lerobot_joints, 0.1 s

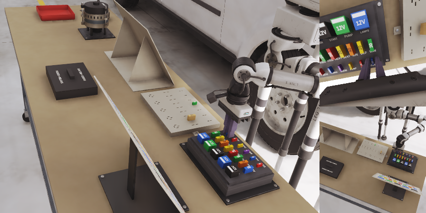R joints -92 98 81 126 78 93 -35, 576 179 45, 0 0 -100, 0 -100 0, 14. Torso joints 588. Base. Camera 1222 896 687, -40 -75 -52, -90 42 9
{"j1.pos": -92.0, "j2.pos": 97.9, "j3.pos": 80.9, "j4.pos": 126.0, "j5.pos": 78.0, "j6.pos": 92.8, "j7.pos": -34.9, "grip.pos": 13, "t1.pos": 588.2, "forward.pos": 0.0, "left.pos": 0.0, "turn_left.pos": 0.0}

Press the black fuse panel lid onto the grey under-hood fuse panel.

{"j1.pos": -92.0, "j2.pos": 98.0, "j3.pos": 80.9, "j4.pos": 126.0, "j5.pos": 78.0, "j6.pos": 92.8, "j7.pos": -34.9, "grip.pos": 18, "t1.pos": 588.3, "forward.pos": 0.0, "left.pos": 0.0, "turn_left.pos": 0.0}
